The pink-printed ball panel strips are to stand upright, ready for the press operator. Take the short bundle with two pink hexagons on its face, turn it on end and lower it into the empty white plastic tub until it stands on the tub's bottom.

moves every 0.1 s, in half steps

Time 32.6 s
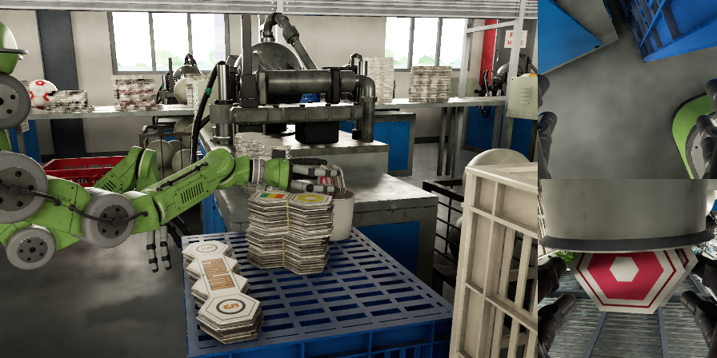C513 R534554493599509511489499599105t519439647i518560647m482560647r482441647e425558425 L436611508527596497479503402126t518574647i518426647m482426647r482574647e365588470

R466442494
R456422494
R452408493r500499500
R450406492
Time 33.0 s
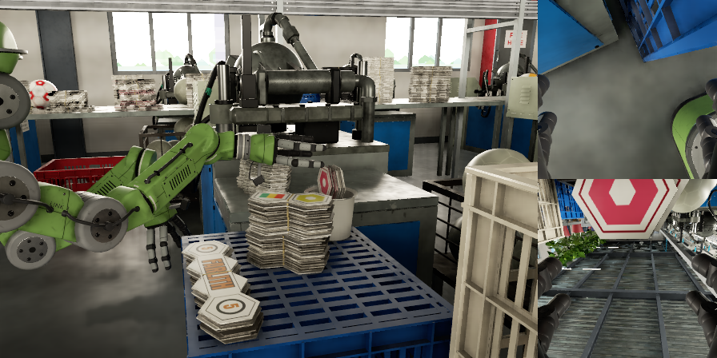C513 R525538492599509511489499599110t519437647i518563647m482563647r482437647e422559425 L436611508527596497479503402126t518574647i518426647m482426647r482574647e365588470

R456416494
R464432495
R478460495
hold
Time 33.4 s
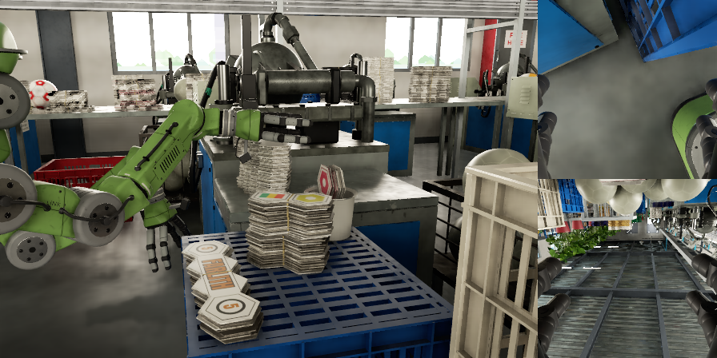C513 R518527491599509511489499599110t519437647i518563647m482563647r482437647e420558427 L436611508527596497479503402126t518574647i518426647m482426647r482574647e365588470

hold
hold
hold
hold
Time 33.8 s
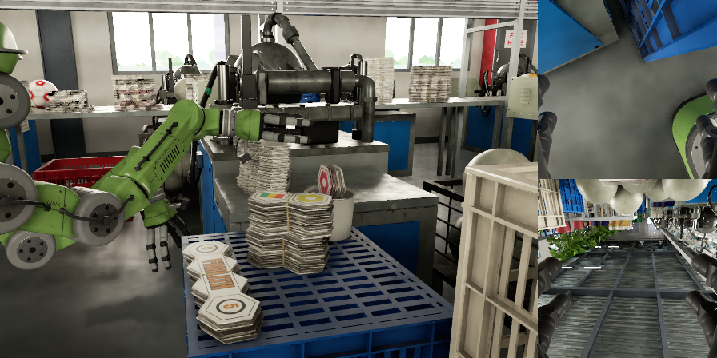C513 R519527491599509511489499599110t519437647i518563647m482563647r482437647e420558427 L436611508527596497479503402126t518574647i518426647m482426647r482574647e365588470

hold
hold
hold
hold
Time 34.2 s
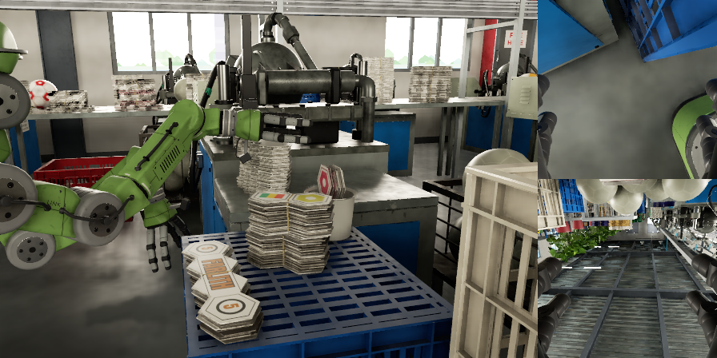C513 R519527491599509511489499599110t519437647i518563647m482563647r482437647e420558427 L436611508527596497479503402126t518574647i518426647m482426647r482574647e365588470

done
